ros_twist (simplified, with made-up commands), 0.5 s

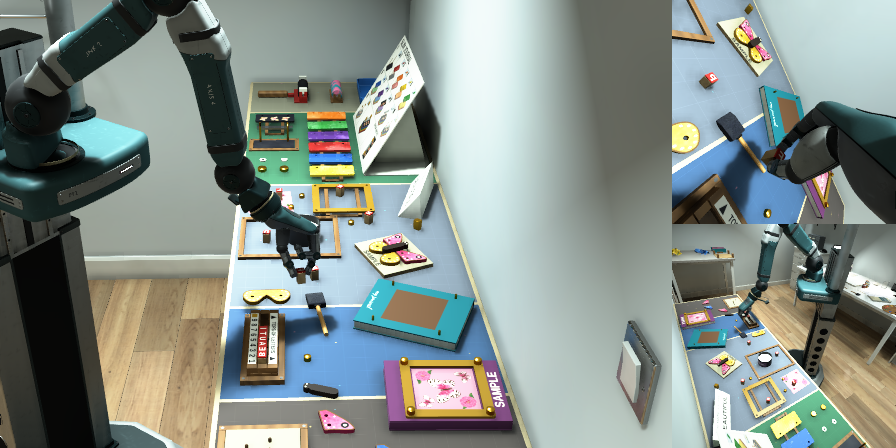R 479 231 118, 22 -19 -96, 64 77 0, 5, tips 15 32 125, 15 61 125, 6 44 72. Base. Camera 1319 -933 1017, -48 73 -48, 83 55 1

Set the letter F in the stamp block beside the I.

twist: {linear: {x: -0.036, y: -0.165, z: -0.090}, angular: {x: -0.01, y: -0.01, z: -0.31}}
gripper: {position: 0.002}
thumb: {thumb_x: 0.000, thumb_y: 0.000, thumb_z: 0.000}
index: {index_x: 0.000, index_y: 0.000, index_z: 0.000}
middle: {middle_x: 0.000, middle_y: 0.000, middle_z: 0.000}
cmd_vel: {linear: {x: 0.000, y: 0.000}, angular: {z: 0.000}}
